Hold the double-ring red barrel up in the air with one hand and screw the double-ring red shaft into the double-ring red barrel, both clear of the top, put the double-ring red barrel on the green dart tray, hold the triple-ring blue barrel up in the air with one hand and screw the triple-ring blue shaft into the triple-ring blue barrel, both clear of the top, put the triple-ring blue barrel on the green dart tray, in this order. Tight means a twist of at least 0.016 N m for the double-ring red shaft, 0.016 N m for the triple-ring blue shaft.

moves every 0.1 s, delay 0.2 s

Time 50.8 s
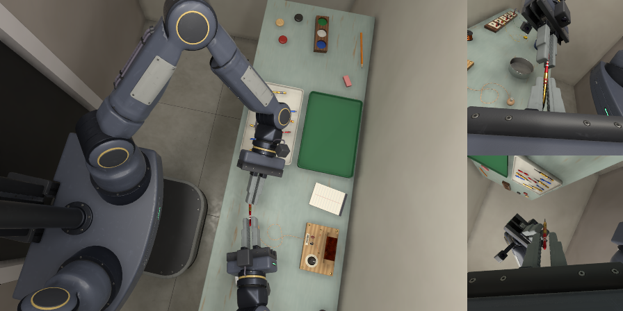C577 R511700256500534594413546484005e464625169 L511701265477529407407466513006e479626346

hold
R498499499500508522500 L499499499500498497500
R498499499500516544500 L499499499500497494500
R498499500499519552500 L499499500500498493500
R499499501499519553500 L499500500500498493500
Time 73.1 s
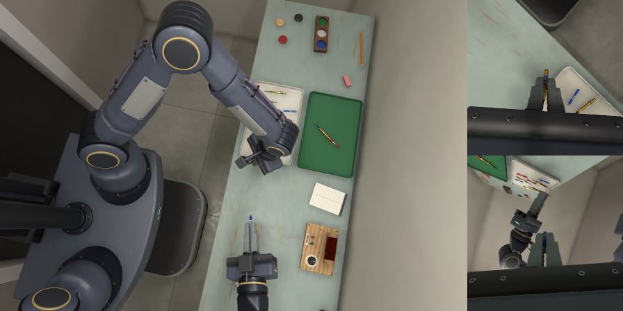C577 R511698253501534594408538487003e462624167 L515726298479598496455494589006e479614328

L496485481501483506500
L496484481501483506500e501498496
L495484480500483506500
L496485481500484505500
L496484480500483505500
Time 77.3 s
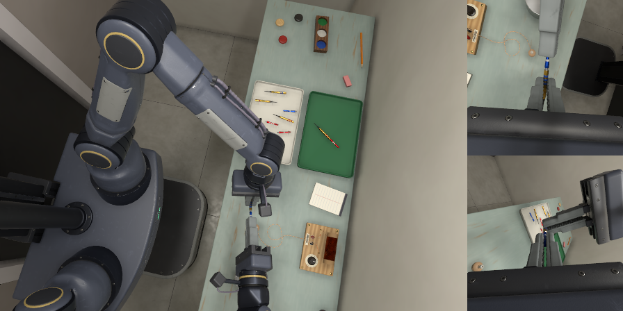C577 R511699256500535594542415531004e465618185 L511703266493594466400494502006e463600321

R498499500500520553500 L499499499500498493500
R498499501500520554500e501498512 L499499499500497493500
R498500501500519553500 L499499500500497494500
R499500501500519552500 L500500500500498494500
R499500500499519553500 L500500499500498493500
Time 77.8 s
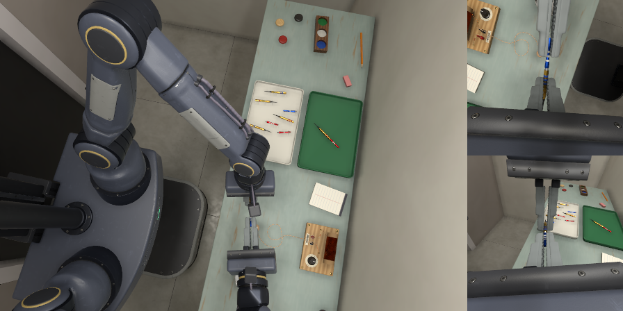C577 R511699256500534594600492502004e465616190 L511703266507594466400507498006e458598322

R498499500499519553500e500499511 L499499499500497493500
R498499501500519553500 L499499500500497493500
R498500501500519552500 L500500500500498494500
R498500500500520554500 L500500500500498493500
R498499500500519553500e500499510 L500499500500497493500
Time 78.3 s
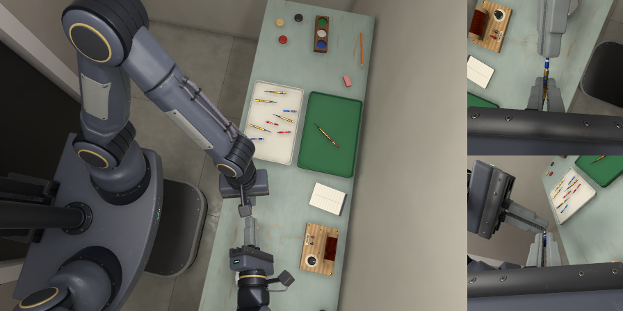C577 R511699256500534594559576472004e465616195 L511703266520592466402518493006e454596321

R498499500500519553500 L499499500500497493500
R498499501500519553500 L500499500500497493500
R498499500500518549500 L500499499500498494500
R498499500500511532500 L499499499
R498500500500504511500
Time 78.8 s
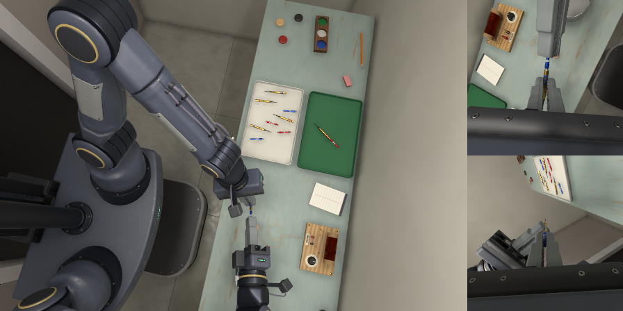C577 R511699256501534594459586469004e465615199 L512703266532589467405531489006e450595320

hold
hold
R499499500500499500510
R499499500500499500509
hold
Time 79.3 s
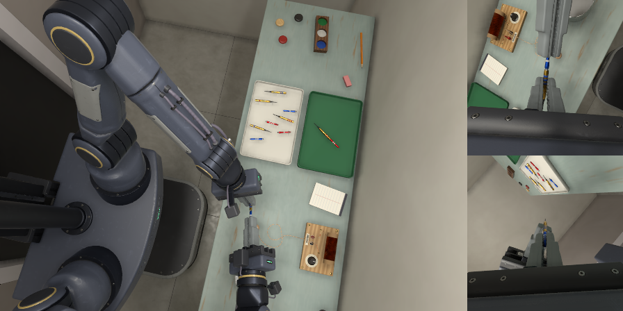C577 R511699256501534594434571475004e465615199 L511703266535588468406533488006e450594319

hold
R499500500500499496500
R499500500500492478500e500500500 L499500500501501502500
R499499499500485458500 L499500500500502505500
R499499499500482450500 L499500500500502506500
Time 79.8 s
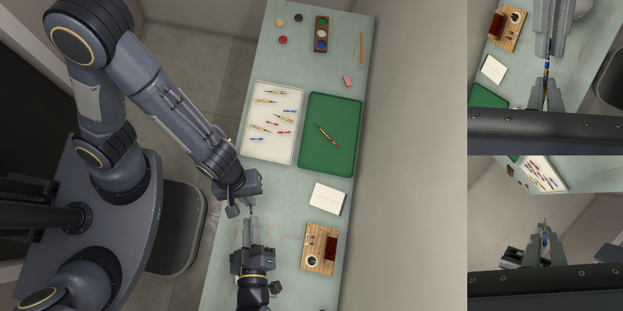C577 R511699257500534594435572474013e465615199 L512703266535588468406533488006e450594319

R499499500500481447500 L499499500500502507500
R499499500501480446500e501501495 L498499499500503507500
R499499499501480446500 L498499499500503507500
R499499500500481447500 L499500500500502506500e509505505
R499499500500481447500 L499499500500502506500
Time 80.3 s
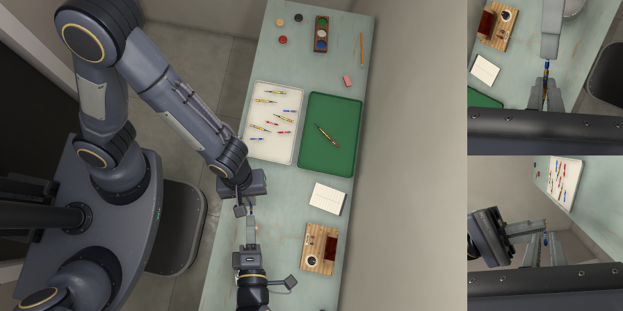C577 R511699256500534594523591467013e465615196 L511703266524591467403523492006e453596321

R499499500501481447500 L499499500500502506500
R499499499501480447500 L499499499500502506500
R499500499500480446500e501502493 L498500499500503507500
R499500500500481447500 L498499500499503507500
R498499500501481448500 L499499500499502506500
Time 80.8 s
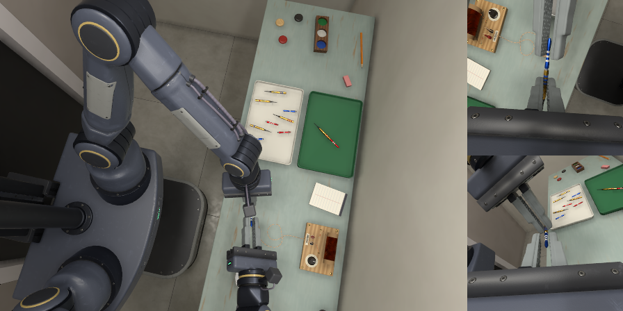C577 R511699256500534594596527490013e465616191 L511703266512593466401511496006e457598322

R498499499500481447500 L499499500500502506500
R499499499500481447500e500502493 L499500500501503507500
R499499500500480447500 L499500500500503507500
R499500500500480447500 L499499500500502506500
R499499500501480447500 L498499500500502506500
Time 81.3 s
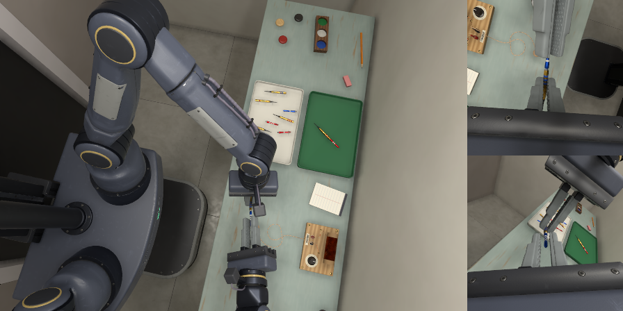C577 R511699256500534594573435523013e465617187 L511703266498594466400498501006e462600322

R499499500501481448500 L498499499500502506500
R499499500500481448500e500503491 L499500500500502507500
R499500500500481446500 L499500500500502507500
R499499500500481446500 L499499500500503507500
R498500499500480446500 L498499500500503506500
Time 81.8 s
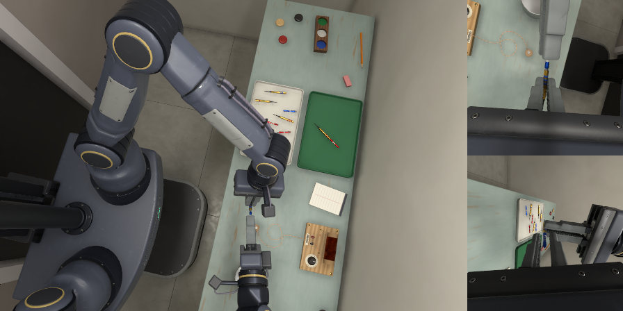C577 R511699256500534594478408533013e465619181 L511703266485593466401486505006e467603322

R499499499500480447500e500506490 L499499500500502506500
R499499500501481447500 L499499500500502506500
R499499500501481448500 L499499500500503507500
R499500499500481447500 L498500499500503507500
R499500499500482451500e500506489 L499500499500502506500
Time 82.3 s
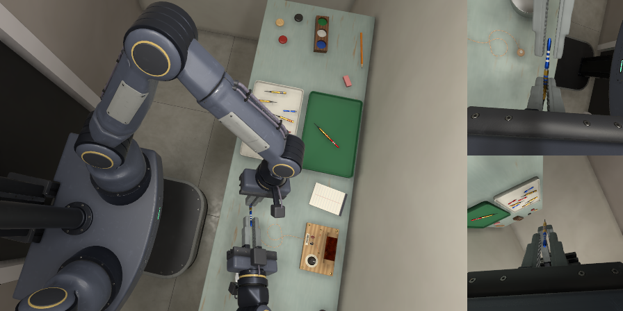C577 R511699257500534594404473510013e465622174 L511703266473590467404474509006e472606320

R499499500500489469500
R499499501500496488500
L498499500500500500500
R499499499500500500487 L499499500
R499499499
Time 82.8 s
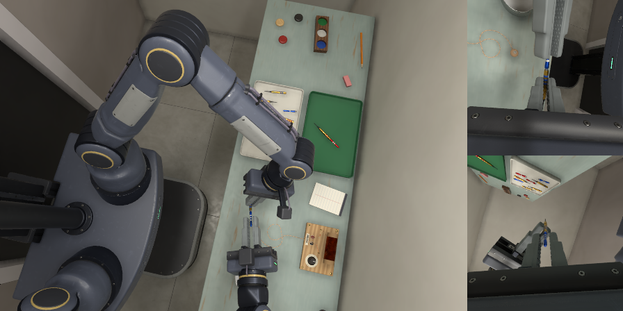C577 R511699256500534594409539486013e464624169 L511703266464588468407466512006e476608319

hold
hold
hold
hold
hold
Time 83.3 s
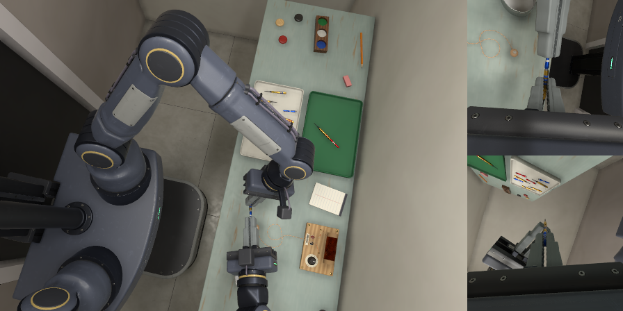C577 R511699256500534594409539486003e464624169 L511703266464588468407466512006e476609319

hold
R499499500500508522500 L499499500500499497500
R499499500500516544500 L499499500500498494500
R499499500500519552500 L499499500500497493500
R499499500499519552500 L499499500500497494500
R499500500499519553500e501492517 L499500500500498494500
R499500500500519553500 L500500500500498493500
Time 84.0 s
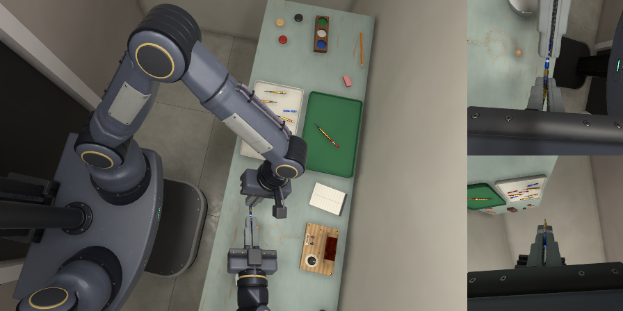C577 R511699256500534594402479508003e465622173 L511703266472590467404474509006e473606320

R499499500500519552500 L500499500500498493500
R498499500499519552500 L499499500500498493500
R498499500499519553500 L499499500500497493500
R498499501500519553500e501496514 L500499500500497493500
R499499500500520554500 L500499500500497494500
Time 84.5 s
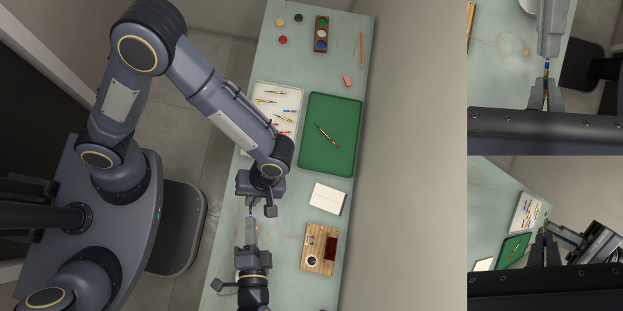C577 R511699256500535594470411533003e465619180 L511703266485593466401486506006e468603321

R498499500500519554500 L500500500500498494500
R498499500500519553500 L500500500500498493500
R498499500500519553500 L500500500500497493500
R498499500500519553500e501497512 L499499500500497493500
R498499500500519552500 L499499500500497493500
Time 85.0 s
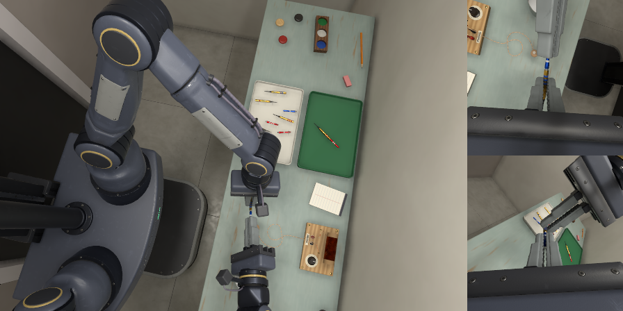C577 R511699256500534594568432525003e465617186 L511703266497594465400498501006e463600322

R498499500500519552500 L499500500500497493500
R498499500500520553500 L500500500501498493500
R499499500500519553500 L500500500501498494500
R499499500500519553500e501499512 L500500500500497494500
R498499500500519554500 L500500500500497493500
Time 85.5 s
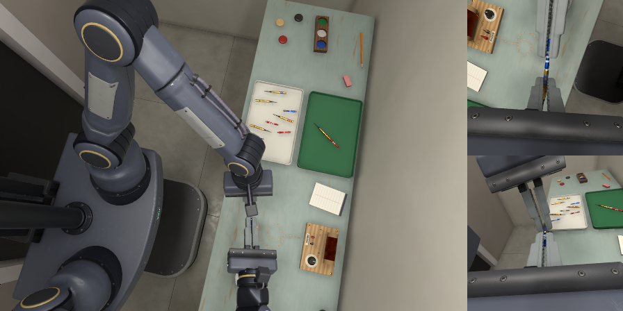C577 R511699256501534594598520492003e465616191 L511703266511593466401510497006e458598322

R498498500499519552500 L499499500501497493500
R498499500500519553500 L499500500501498493500
R498499499500519552500 L500500500500498493500
R499499500500519552500e500500510 L500500500500497494500
R498499500500519552500 L500499500500497494500
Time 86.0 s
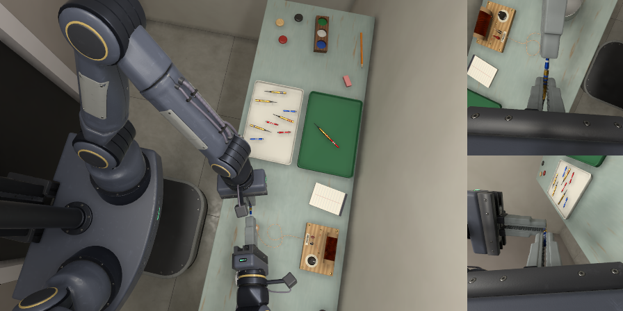C577 R511699256501534594529590467003e465615196 L511703266524591467403522492006e453596322

R498499500500519554500 L499500500501498493500
R498499499500517550510 L499500500500498493500
R499499499500511532509 L499499500500498496500
hold
hold
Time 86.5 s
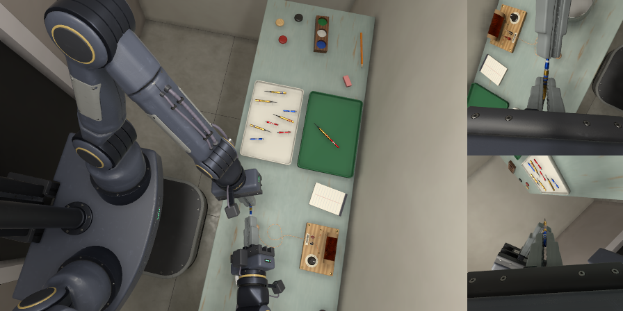C577 R511699256500534594437573474004e465615200 L511703266536588467407533488006e450595320

R499500499500500500500 L499500499
hold
R499499500500499496500
R499499500500492478500e500500500 L499499500500501502500
R499499500500485458500 L499499500500502505500
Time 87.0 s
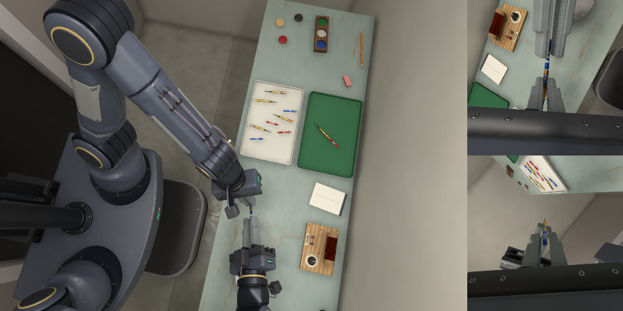C577 R511699256500534594434571474013e465615200 L512704266536588468407533488006e450594319

R499500500500481449500 L499500500500503507500
R499499499501481447500e501501494 L499499499500503507500
R499499500501481447500 L498499499500502507500
R499499500500481446500 L498499500500502507500
R499499499500481447500 L499500500500503506500
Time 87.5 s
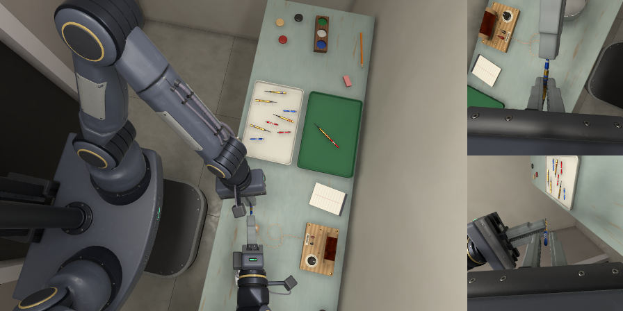C577 R511699256500534594513593466013e465615198 L512703266525591467403524492006e452596321

R499499499500480448500 L499500500500503506500
R499499500501480447500e501502494 L499500500500502506500
R499499500501481447500 L499499499500502506500
R498500500501481447500 L498499500500502507500
R499499499500481448500 L498499499499502507500
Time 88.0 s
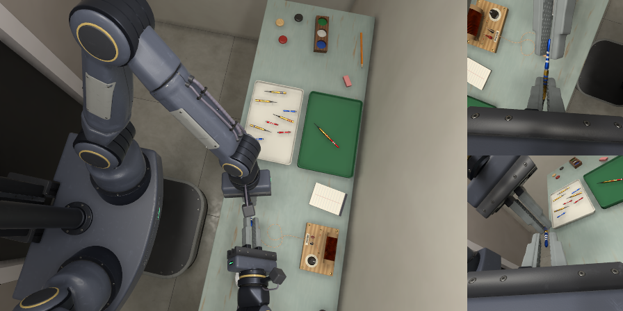C577 R511699257500534594592536487013e465616193 L511704266513593466401512496006e456597322

R499499500500481447500 L499499499499503506500
R499499500500481447500e501502493 L499499500500503506500
R498500500500480448500 L499499500500502506500e511506502
R499500500500480447500 L499500500500502507500
R499499500501481448500 L499500500500502507500
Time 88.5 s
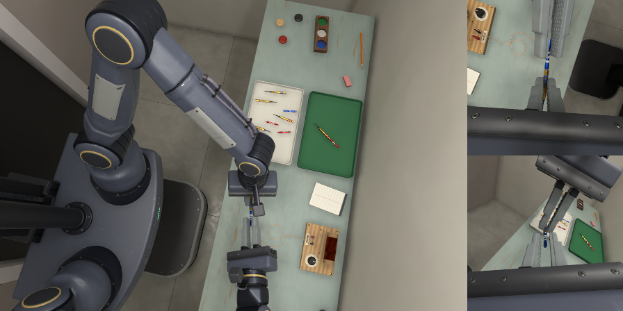C577 R511699256500534594579443521013e465616188 L511703266499594465400500501006e461599322

R499499499501481446500 L499499500500503507500
R499499499500481447500e500503491 L498499500500503506500
R499499500500480447500 L498499500500502506500
R499499500500480447500 L499499500500502506500
R499500499500481446500 L499499499500502507500
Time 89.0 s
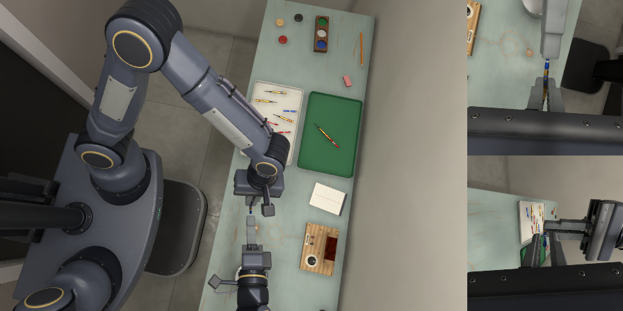C577 R511699256500534594488407534013e465618183 L511704266486593466401487505006e466602322

R499500499501481446500e500505489 L498500499500503507500
R499499500500481447500 L499500500500503506500
R498499501500480447500 L499500500500502506500
R499499499500480447500 L499499500500502506500
R499499499500481447500 L499499500500503507500
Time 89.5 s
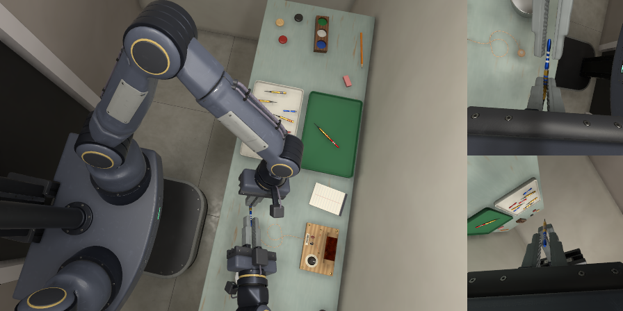C577 R511699257500534594408463514013e465621177 L511703266474591467404475509006e471606321

R499499500501483451500 L499499500500502506500
R498500500500488469500 L498500500500501504500
R499500500500496489500
L499499500
R499499500500500500487
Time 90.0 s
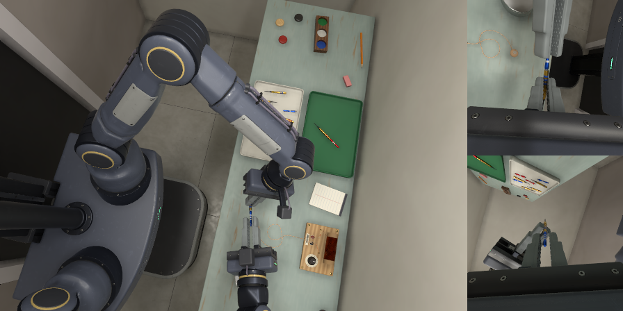C577 R511699256500535594408538486013e464624169 L511704266464587468407466513006e476609320

hold
hold
hold
hold
hold
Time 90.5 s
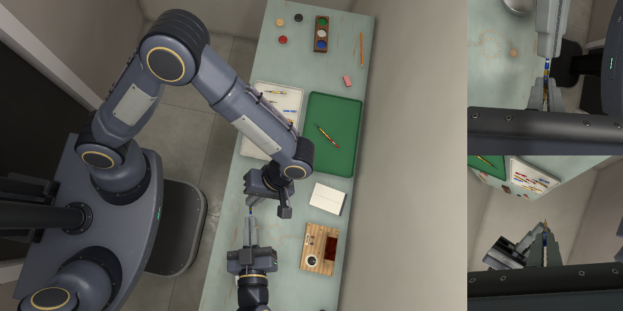C577 R511699256500534594409538486004e464624169 L511703266464587468407466512006e476609320

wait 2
R499500500500508522500e501495509 L499500500500499497500
R499500500500516544500 L499500500500498494500
R498499500499519552500 L499499500500498493500
R499499500499519552500 L499499500500498493500
R499499500500520553500 L499499500500498493500
R499499500500520553500e501494516 L500499500500497493500
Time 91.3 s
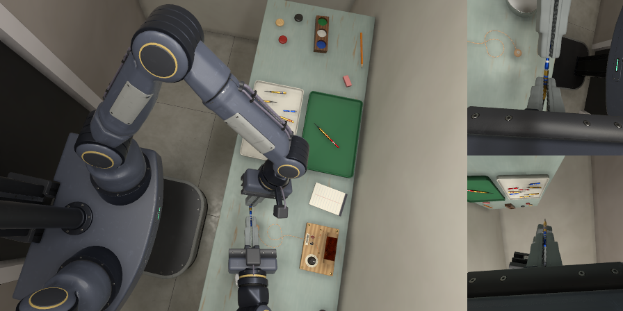C577 R511699256500534594401489504003e465622174 L511704266470590467404472510006e473607321

R498499500499520554500 L499499500500497494500
R498499500499519554500 L500499500500497494500
R498499500500519553500 L500499500500498493500
R499499500500519553500 L500499500501498492500
R498499500500519552500 L500500500500497493500
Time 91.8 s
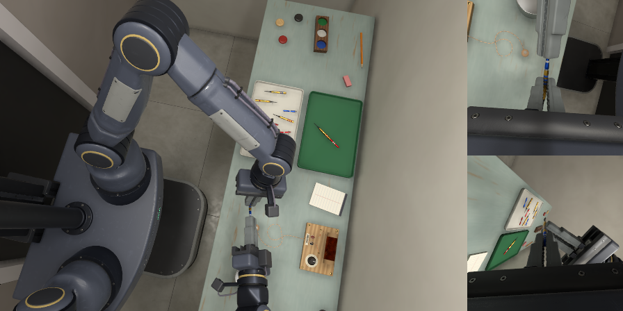C577 R511699256500535594460414532003e465619181 L511703266482592466402483506006e468603322

R498499500500519552500e502498513 L500500500500497494500
R498499500500520554500 L500500500500497493500
R498499500500519553500 L500499500500497493500
R498499500501519552500 L499500500500498494500
R499499500500519553500 L500500500501498493500
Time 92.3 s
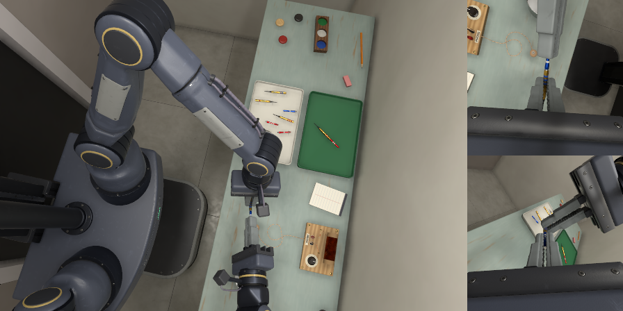C577 R511699256500535594560425528003e465617187 L511703266496594465400497502006e463600322

R498499500500519553500e501498512 L500500500501497493500
R498499500500519553500 L499500500500497493500
R498499500500520553500 L499500500500497493500
R499499500500519552500 L500500500501497494500
R498499500500519553500 L500500500501498494500
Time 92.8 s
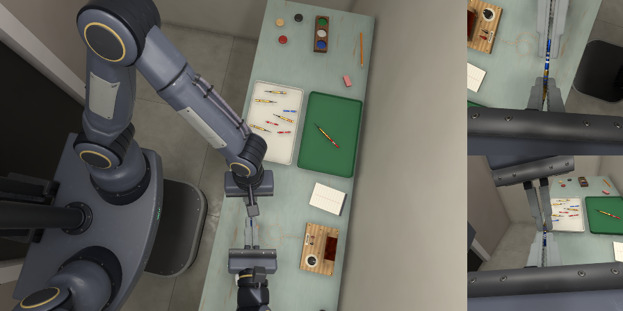C577 R511699256500534594599512496004e465616192 L511703266509593465400509497006e458598323

R498499500500519553500e500499511 L500500500500498493500
R498498500500519554500 L499500500500497493500
R498498500500519554500 L499499501500497493500
R498499499500519554500 L500500500501498493500
R498499499499519552500 L500500500501498494500
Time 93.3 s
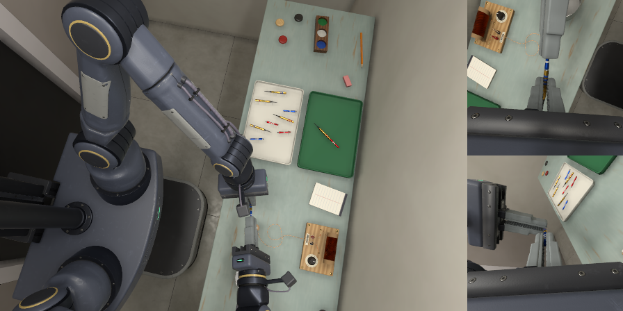C577 R511700257500534594540586469004e465616196 L511703266522591466402521492006e454596322

R499499499500519552500e500500509 L500500500501497494500
R499499500500518549510 L499500500500497494500
R499499499500511531509 L499500500500498496500
R499499499
hold
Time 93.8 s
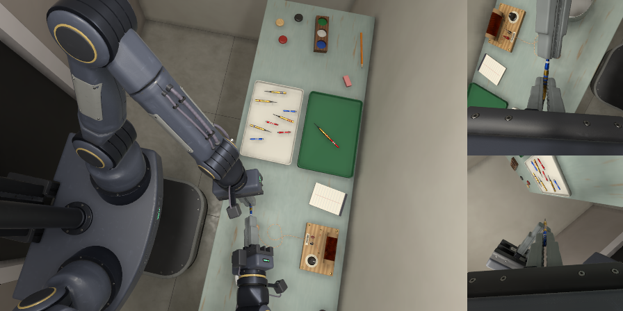C577 R511699257500534594442576472004e465615200 L511703266534588468406532488006e450595320

R499500500500499496500
R499500500500492478500 L499499500500501502500
R499499500500485458500 L498499500500502505500
R499499499500481448500e500500495 L499500500500503507500
R499499499500481448500 L499499499500503507500
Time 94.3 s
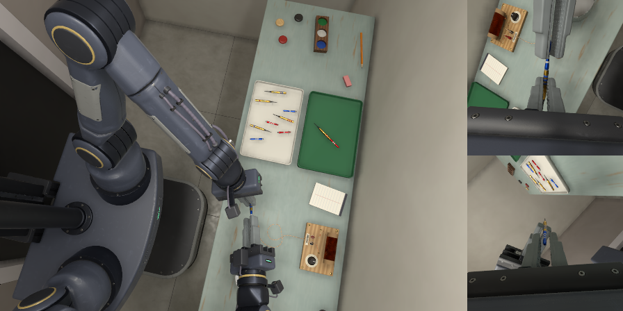C577 R511699257500534594444578472013e465615200 L512703266535588468406532488006e450595320

R499499500501480446500 L498499499500503507500
R499499500501480446500 L498499499500503506500
R499500499500481447500e501501494 L499500500500502506500
R499499500500481447500 L499500500500502506500
R499499500501481447500 L499499500500502507500
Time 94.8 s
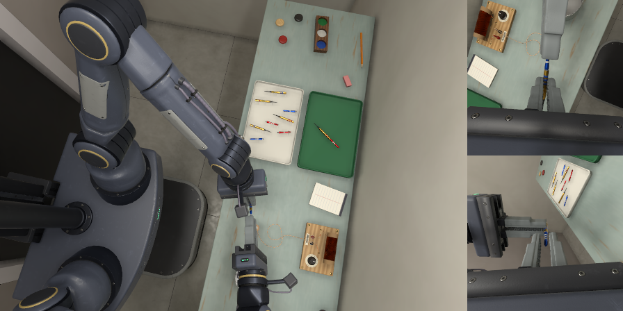C577 R511699256500534594543585469013e465616196 L511703266522592467402520493006e454596322

R499500499501481448500 L499499500500502507500
R498499499500480447500e500502493 L498499499499503506500e509506504
R499499500500480446500 L498499499499503506500
R499499501500480447500 L499499500500502507500
R499500500501481447500 L499499499500502507500
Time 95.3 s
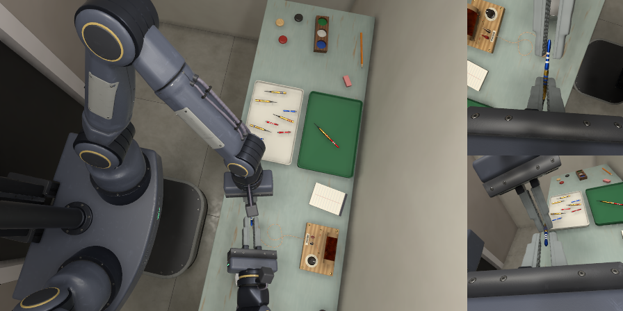C577 R511699256500534594600508497013e465616192 L511703266509594466400508497006e458598323

R499500499501481447500e500502492 L499500500500503506500
R498499499500481448500 L499500500500503506500
R498499500500481448500 L498499500500502506500
R499500499500480446500 L498499500500502507500
R499499499500480447500 L499499500500502507500
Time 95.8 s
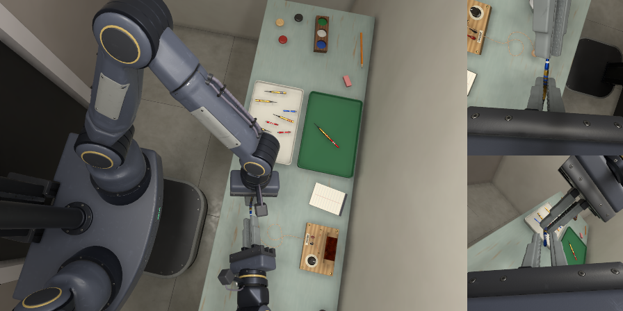C577 R511699257500534594558423528013e465617187 L511704266496594465400496502006e463601323

R499499500500481447500e501504491 L499500500500502507500
R499499500501481448500 L499500500500503506500
R499499500501480447500 L499499500500503506500
R499499499500480446500 L499499500500502506500
R499500500500481447500e500504490 L498499499500502506500
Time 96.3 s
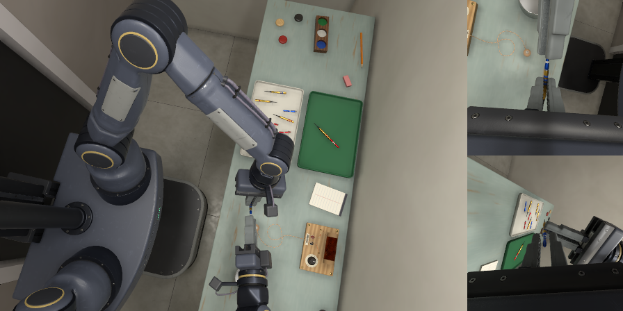C577 R511699257500534594459414531013e465619181 L511703266483592466402484506006e468604322

R499499500500481447500 L498500500500502507500
R499499500501481448500 L499500500500503507500
R498499500501481448500 L499500500500503506500
R499500499500482450500e500507488 L499499499500502506500
R499500500500488467500
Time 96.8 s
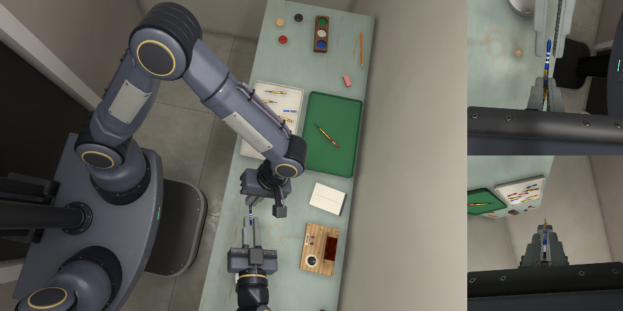C577 R511699256500534594400492503013e465622174 L511704266470589467405471511006e474607321

R499499500
hold
R499499500500500500487
L499499500
hold
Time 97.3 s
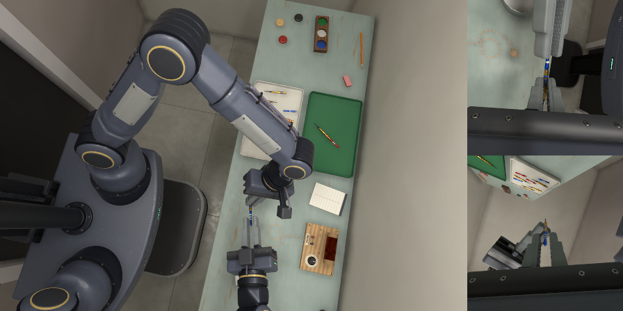C577 R511699256500534594409538486013e465624170 L511703266464588468407466512006e476609320

hold
hold
hold
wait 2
R499499500500508522500 L499499500500500497500
R498499500500516544500 L499500500500499495500
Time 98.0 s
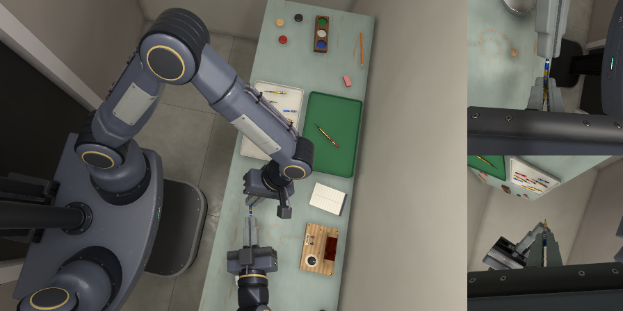C577 R511699256500534594409538486004e465624170 L511703266464588468407466512006e476609320

R498499500499519552500 L499500500500498494500
R499499500499520553500e500492517 L499499500500497493500
R499499500500520553500 L499499500500497493500
R499499500500519552500 L499499500500497493500
R499499500500519553500 L500500500500497493500
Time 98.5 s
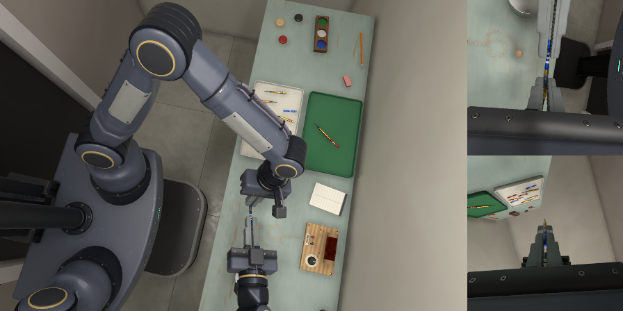C577 R511699256500534594406469512004e465621176 L511703266473590467404475510006e472606321

R499499500500519553500 L500500500500498493500
R498499500500519553500e501495515 L500500500501498494500
R498499500500519554500 L500499500501497493500
R498499500500519553500 L499500501500497493500
R498499500500519552500 L499500500500498493500
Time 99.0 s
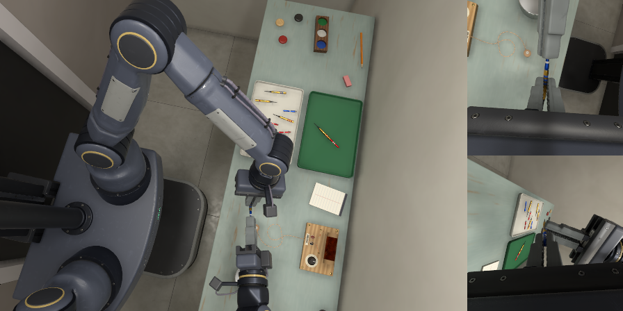C577 R511699256501534594480408534004e465618182 L511703266485593466401486505006e467603322

R499499500500519553500 L500500500500498493500
R499499499500519553500 L500499500500497493500
R498499499500519553500e501498512 L499499500500497494500
R498499499500519553500 L499499500501497494500
R499499500499519553500 L500500500501497493500
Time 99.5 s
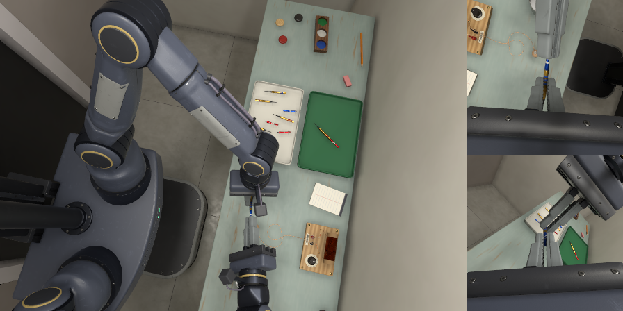C577 R511699256500534594575438523004e465617188 L511703266499594465400499501006e462600323

R499499500499519552500 L500500500500498493500
R498499500499519552500 L499500501500498493500
R498500500500519552500e500499510 L499500501501497494500
R498499499500520553500 L500500500501497494500
R499499499500520554500 L500499500501498493500
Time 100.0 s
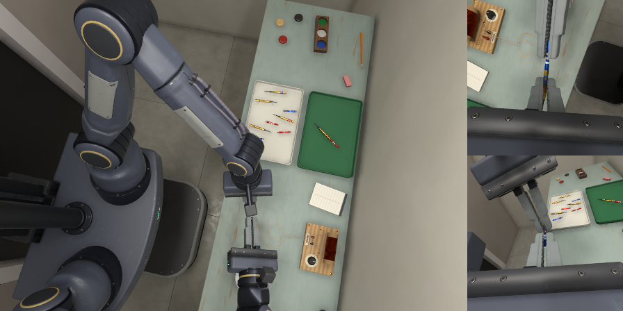C577 R511699257500534594595530489004e465616193 L511703266512593465401511496006e457598323

R498498499500519554500 L500499500500498493500
R498499499500518552500e501499509 L500500500500497493500
R499499500499519553500 L500500501500497493500
R499499500499519552500 L500500501501497493500
R498499499500519553500 L499500500501497494500
